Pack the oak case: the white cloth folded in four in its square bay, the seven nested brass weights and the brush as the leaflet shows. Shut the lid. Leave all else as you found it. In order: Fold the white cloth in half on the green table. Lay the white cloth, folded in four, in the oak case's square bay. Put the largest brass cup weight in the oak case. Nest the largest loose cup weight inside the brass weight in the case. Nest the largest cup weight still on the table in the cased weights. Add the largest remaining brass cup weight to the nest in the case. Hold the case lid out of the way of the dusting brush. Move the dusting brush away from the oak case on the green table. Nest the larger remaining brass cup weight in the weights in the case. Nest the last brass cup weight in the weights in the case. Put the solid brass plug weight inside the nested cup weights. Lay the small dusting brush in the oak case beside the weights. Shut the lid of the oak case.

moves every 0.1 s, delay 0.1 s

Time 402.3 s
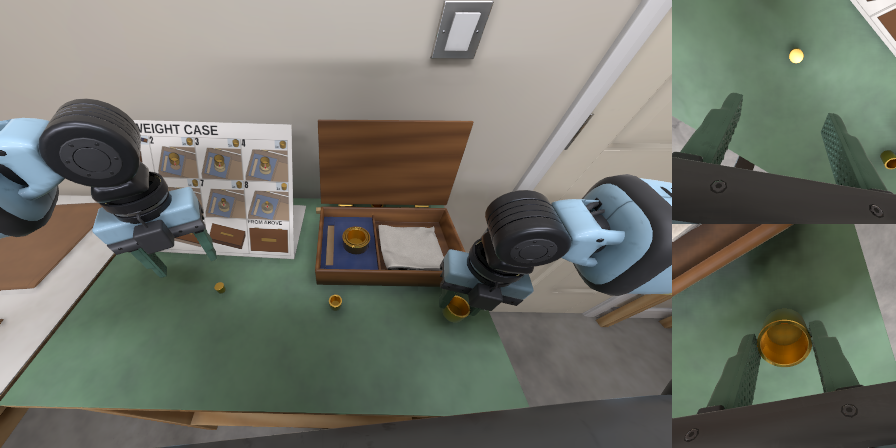C547 R555606298500600500596500473042e628543274 L438586307500600499591501542066e373534266

R471483528500497499500
R465494535500497500500
R463498536500496501500
R463500535501496500500
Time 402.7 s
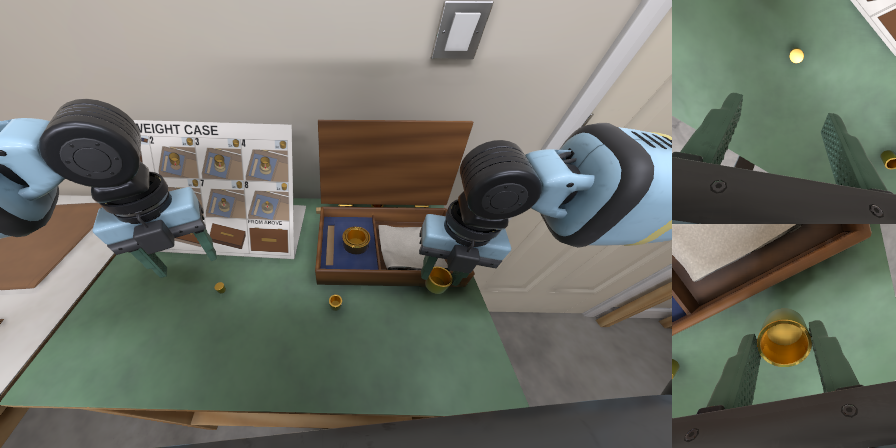C547 R545597309501600500597499476042e617538285 L438586307500600499591501542066e373534266

R463500536501497500500
R463500536501497500500e459497523
R464500536501496500500
R464500536501496500500
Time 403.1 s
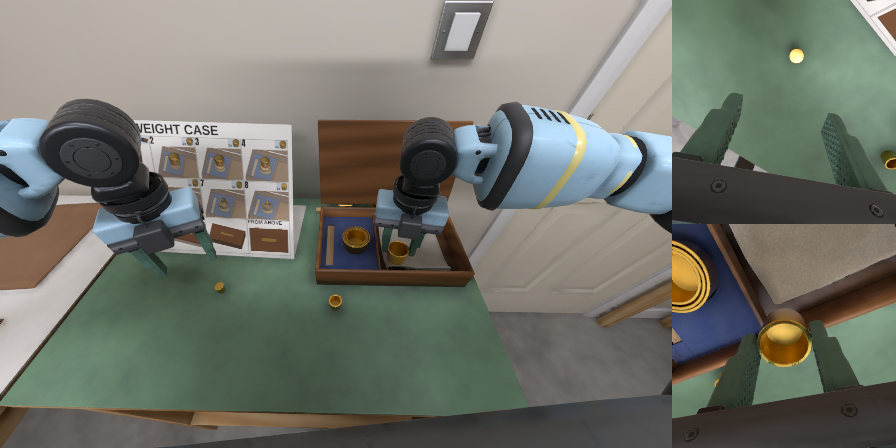C547 R529597324501600499598499481042e600538297 L438586307500600499591501542066e373534266

R466501534501497501500
R472501528501497501500
R480500521501498500500
R489500511
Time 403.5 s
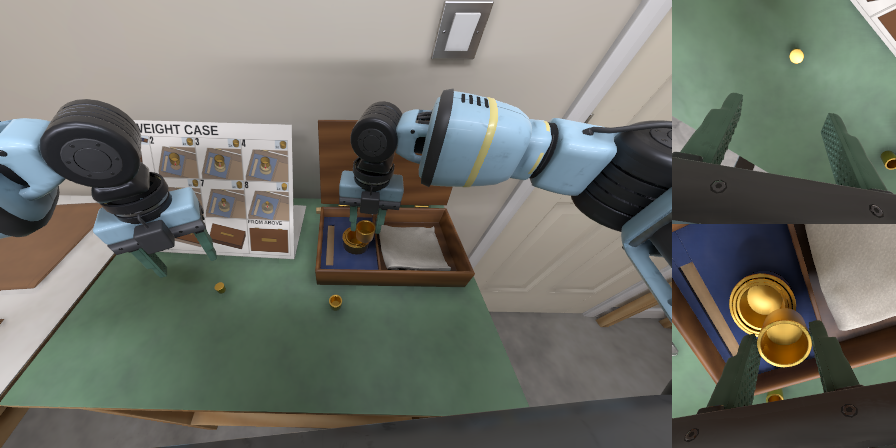C547 R514597338500600500599500486042e583539303 L438586307500600499591501542066e373534266

R497500504
hold
hold
hold
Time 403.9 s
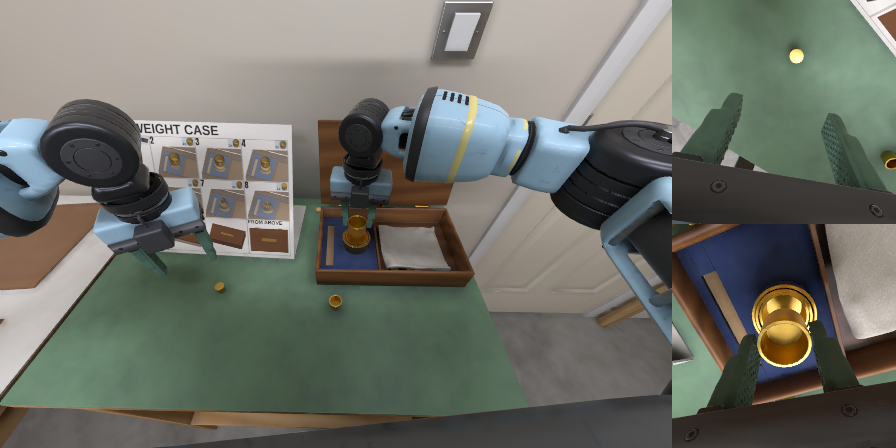C547 R512597341500600501599500487042e579539304 L438586307500600499591501542066e373534266

hold
R500509500
R500518501
R500521501
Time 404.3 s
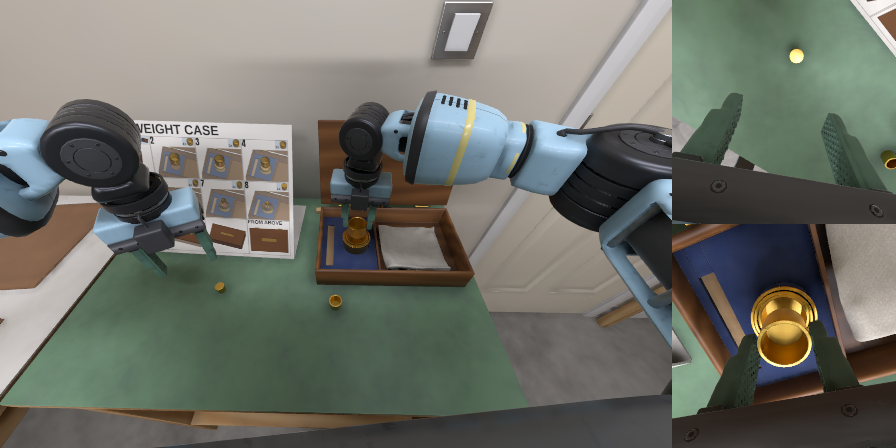C547 R512600341500600500599500487042e579540305 L438586307500600499591500542066e373534266

R500518501e500506500
R500514500
R500510500
hold
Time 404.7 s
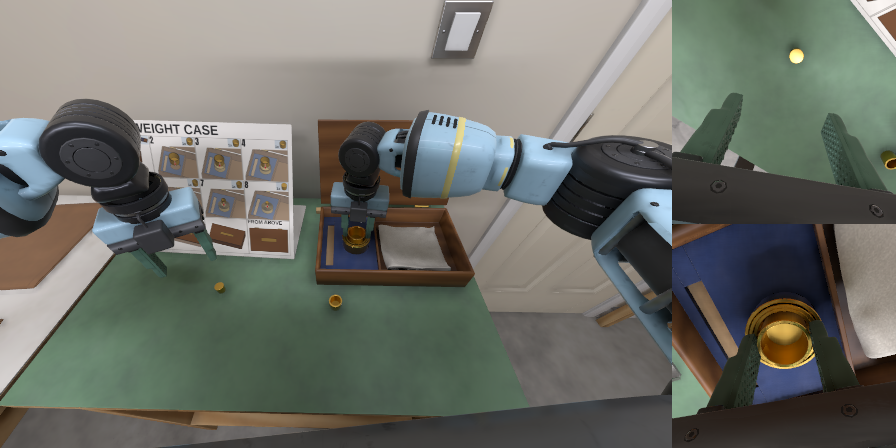C547 R512607342500600501599500487042e578543305 L438586307500600499591501542066e373534266

hold
hold
R500501499500500500517 L512497505501508502484e509493510
R500499499 L525492512503516504500
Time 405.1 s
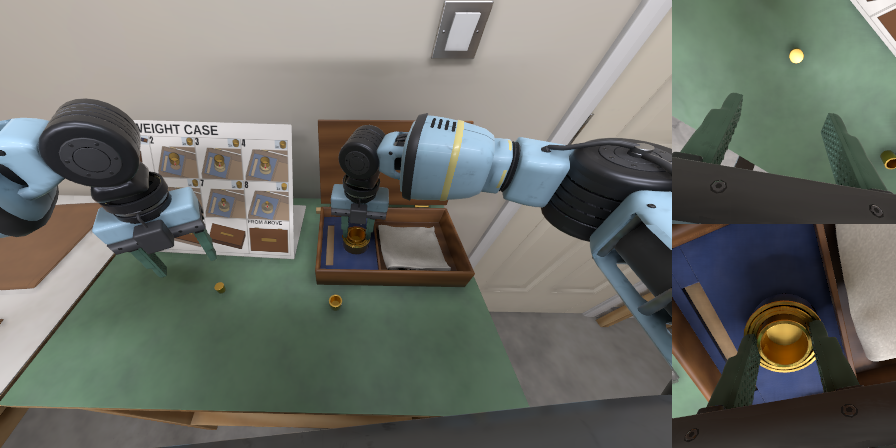C547 R512608342500600501599500487042e578544305 L438586308499600500591501541066e373534266

R500489500 L535489517504523505500
R501478501500499500500 L540487520504527506500
R508472500500496500500 L542486521505528507500
R519473501500492499500 L543486521505528507500e542485526
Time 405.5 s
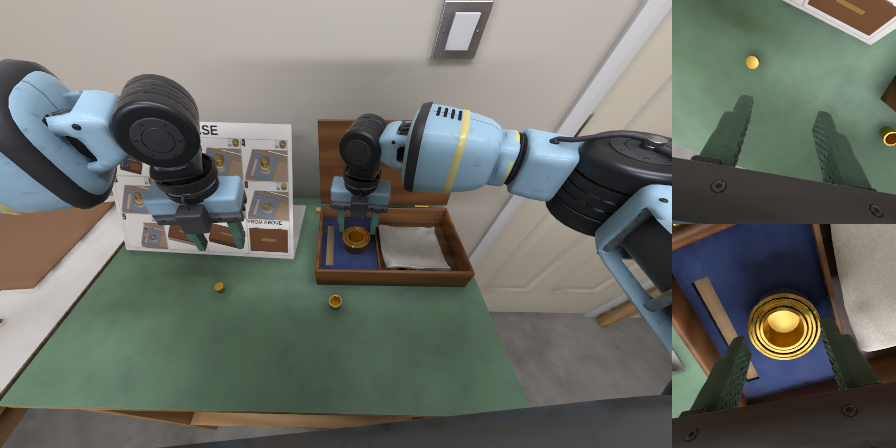C547 R512602341500600501599500488059e579542304 L454581315492599507600507506050e385530277

R531480502500483499500 L544486521505529507500
R540489502501475499500e533492490 L544486521505529507500
R547493502501471498500e537494487 L544487521505529507500
R549492502501470498500e538495484 L543486521505529507500
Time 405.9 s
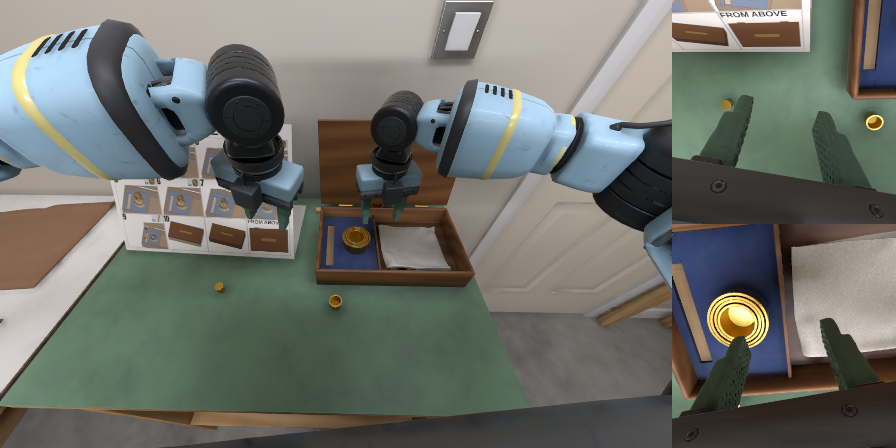C547 R526594342501600502599499517059e589537301 L473575324487597519592519464050e404524287

R550492502501470498500 L537487519505528506500
R550493502501470498500 L530489517505528506500
R550493502501470498500 L525490516505529507500
R550493502501470497500 L524488518505529507500
